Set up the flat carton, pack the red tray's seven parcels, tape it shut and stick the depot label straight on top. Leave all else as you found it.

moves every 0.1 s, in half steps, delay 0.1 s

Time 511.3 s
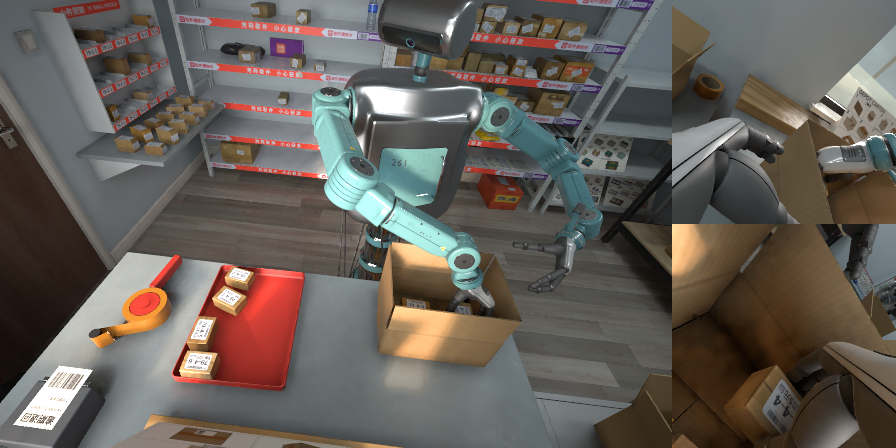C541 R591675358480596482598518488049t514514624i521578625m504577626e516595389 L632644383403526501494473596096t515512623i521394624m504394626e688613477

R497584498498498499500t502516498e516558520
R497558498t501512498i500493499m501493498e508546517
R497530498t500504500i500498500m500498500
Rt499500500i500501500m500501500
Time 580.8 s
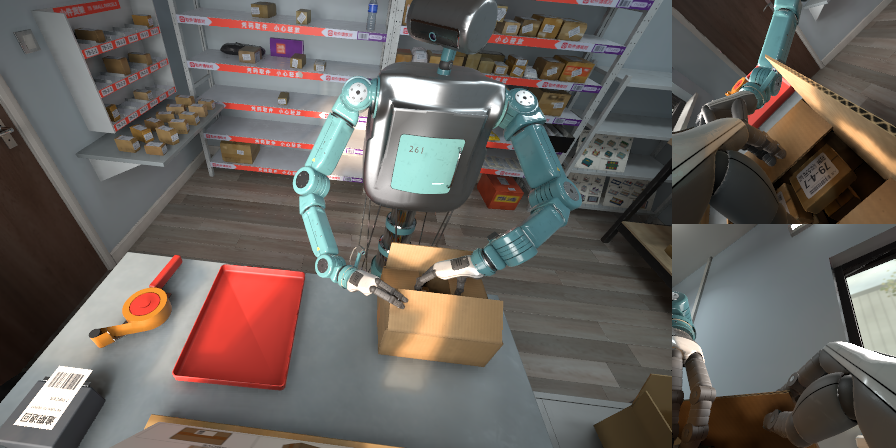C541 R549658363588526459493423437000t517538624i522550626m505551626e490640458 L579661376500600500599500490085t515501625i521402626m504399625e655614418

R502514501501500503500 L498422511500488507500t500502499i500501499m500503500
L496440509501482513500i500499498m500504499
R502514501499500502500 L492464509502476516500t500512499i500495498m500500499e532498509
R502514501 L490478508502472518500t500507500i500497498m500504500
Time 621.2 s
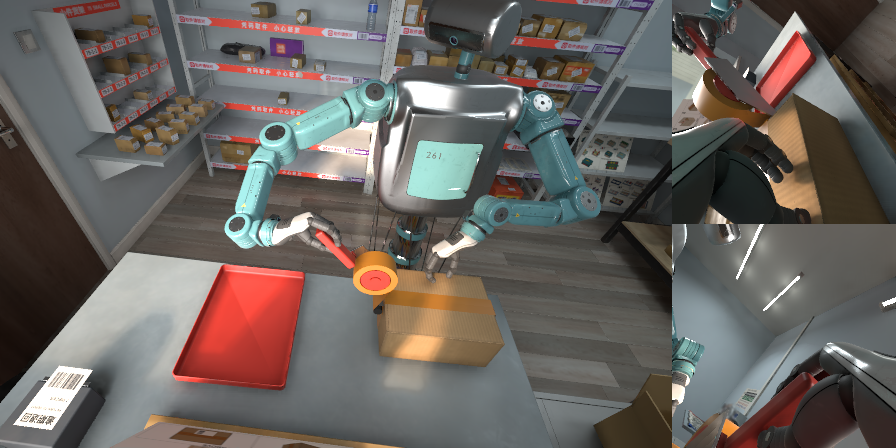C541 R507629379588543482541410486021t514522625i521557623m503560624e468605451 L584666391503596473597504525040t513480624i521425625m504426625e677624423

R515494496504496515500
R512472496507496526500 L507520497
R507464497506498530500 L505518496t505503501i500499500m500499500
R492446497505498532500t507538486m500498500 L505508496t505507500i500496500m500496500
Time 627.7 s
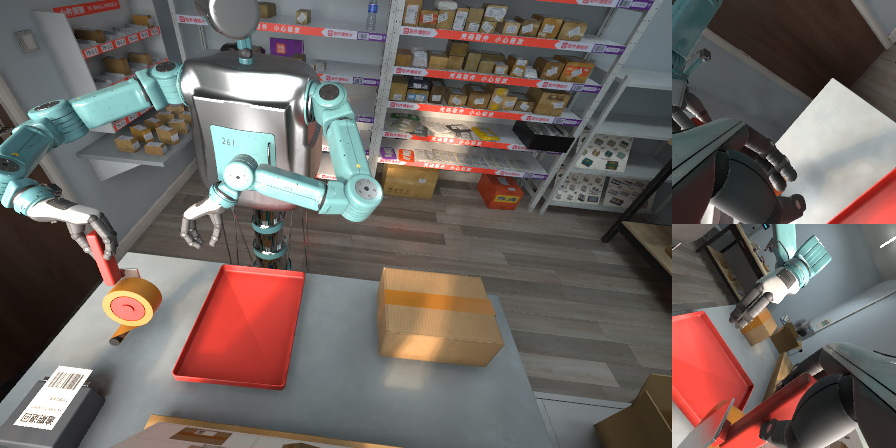C541 R384632366529590468595470501018t516529625i522561625m504564626e329596445 L428642391499597478600501502007t516462622i521441624m504439624e524611404

R506534513496498502500 L552494484507506497500
R501532534496500507500 L558492481508508496500
R497530558495500511500 L566492479507508493500
R494536578495498516500 L569490479507506493500
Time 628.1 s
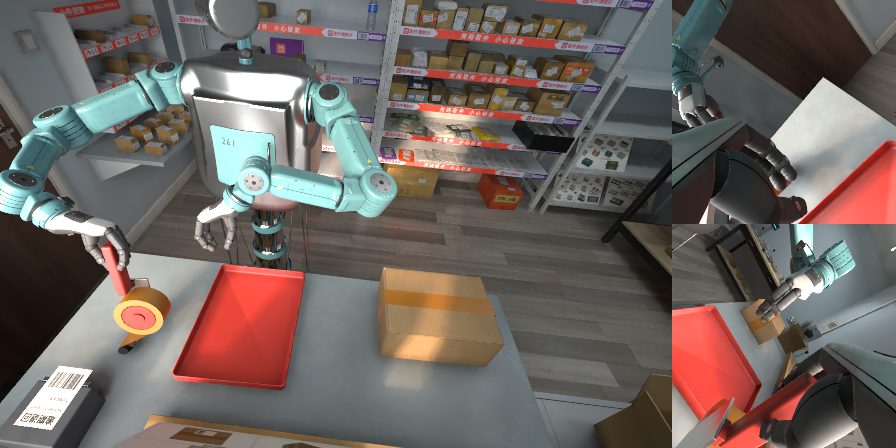C541 R386639370525591466596474502018t515530624i522561625m504564626e325598450 L440641388501598482600498497020t515470624i521436625m504436626e533607406

R494544582495496516500 L568492478507506493500
R494552578495498516500 L563492477508508496500
R496560572496498517500 L558494478508508496500
R496564567496498517500 L555494481506506494500
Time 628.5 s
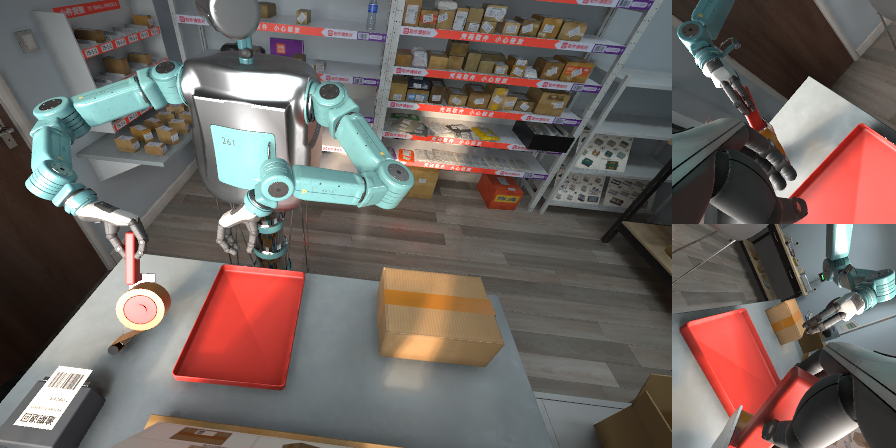C541 R384649386515591461599486505017t513531624i522561625m504564626e317598462 L454639383504599488599495491020t515471624i521436625m504436626e542603410

R495568562497498515500e486502532 L554492480506506494500
R495574554497498512500e492504523 L553492482506506494500
R496578546499498509500t510530487i498484494m500490495e497516519 L551494481506506494500
R498578539499498504500 L550494483506504494500
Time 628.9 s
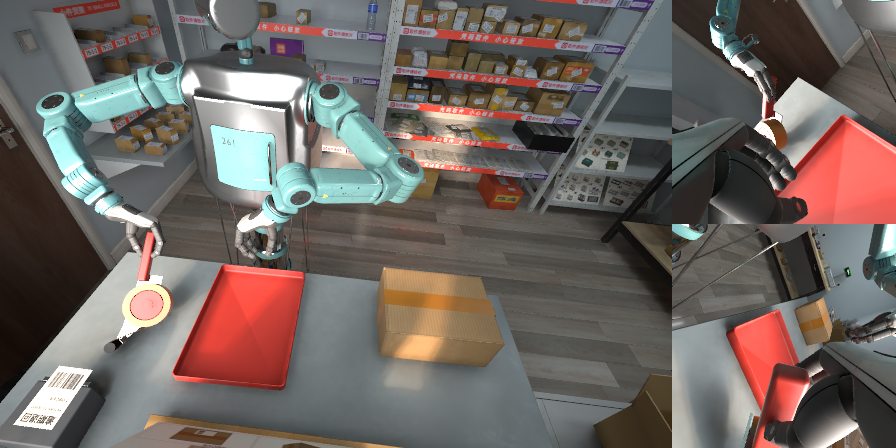C541 R383664399506590458600497507017t511532624i522562625m504565626e315599469 L466637380507599492599492486020t515471624i521436625m504436626e547601412

R498578532501500503500 L546494485505504496500
R496574524 L543494485503504495500
R497568515t510527489i499481493m501488496 L538496487503504495500
R499562509 L535496487505504496500
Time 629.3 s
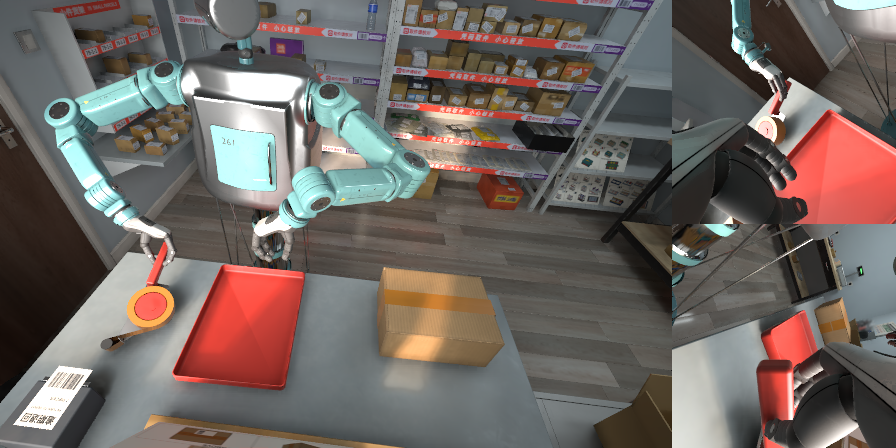C541 R382678405504590457600500507017t513533623i521564626m504565625e316604470 L475636377509599494598490483020t515471624i521436625m504436626e549599414

R500558507 L532496488504504498500
R500554507502500501500t504521492i499484495m500493498 L531496489504504498500
R501534506t500508498i499495499m500499500 L519498493
R499512502t497500500i500501500m500503501 L507500497
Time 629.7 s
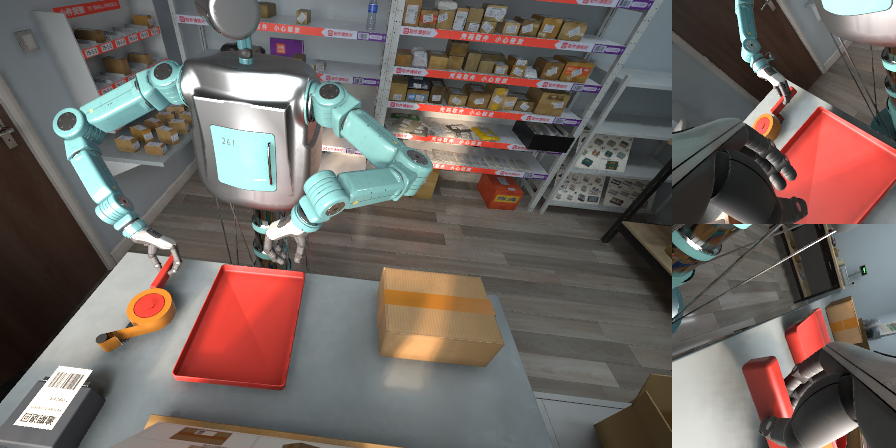C541 R382692407503591458600500508016t519532624i521564626m504562624e319611470 L483635374511599497597488479020t515471624i521436625m504436626e551598415

Rt497499500i500502500m500504501
Ri500502500m500504500
Rt499498500i500502500m500503500
Rt499494500i500505500m500505500
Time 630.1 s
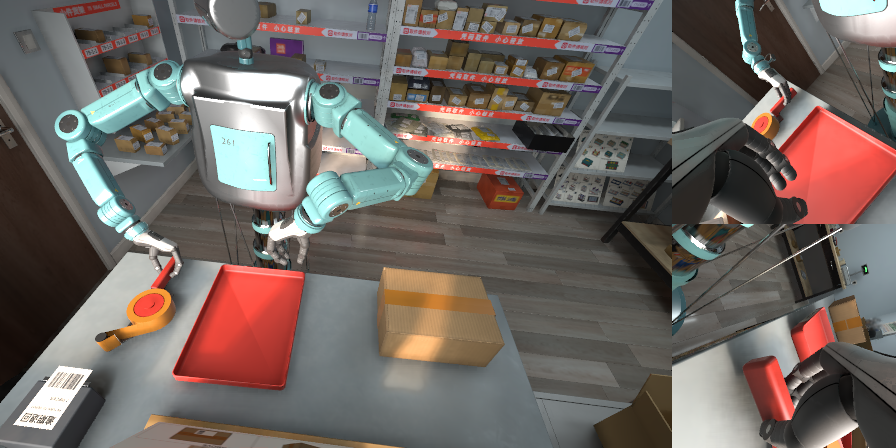C541 R382693407503591458600500507021t516530624i521567626m504566625e319611470 L483635374511599497597488479020t515471624i521436625m504436626e551598415

Rt499493500i500504499m500503500
Rt499495500i500502499m500501500
Rt500499500i500499499
hold
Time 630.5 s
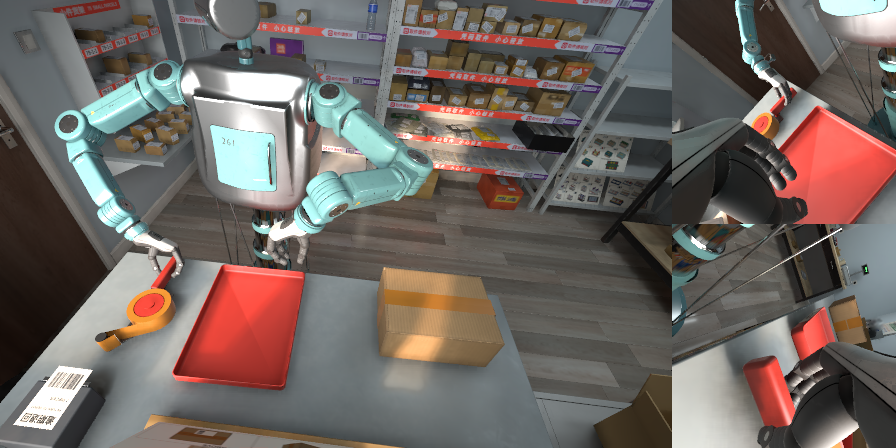C541 R382693407503591458600500508030t515525624i521570625m504569625e319611470 L483635374511599497597488479020t515471624i521436625m504436626e551598415

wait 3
R501500503
hold
hold
R500500500
hold
R501494503t500496500i500503500m500504500
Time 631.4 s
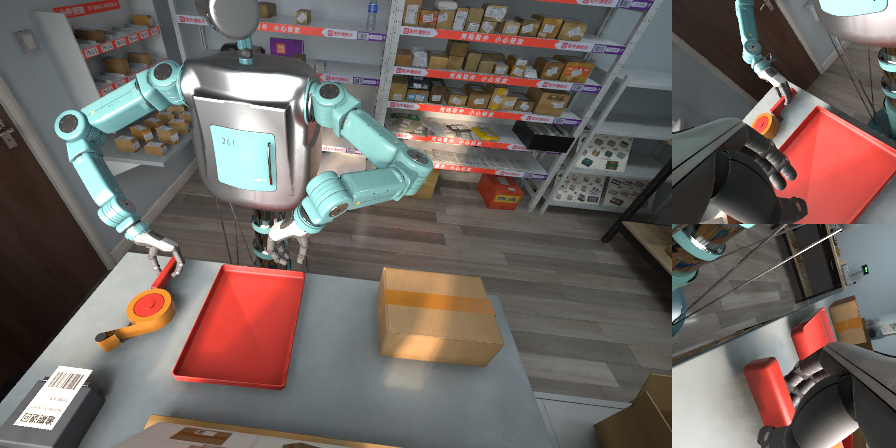C541 R382693407503591458600500508030t515525624i521570625m504569625e319611470 L483635374511599497597488479020t515471624i521436625m504436626e551598415

R498464513t500492500i500508500m500508500
R498432525
R499414523m500505500
R501412517
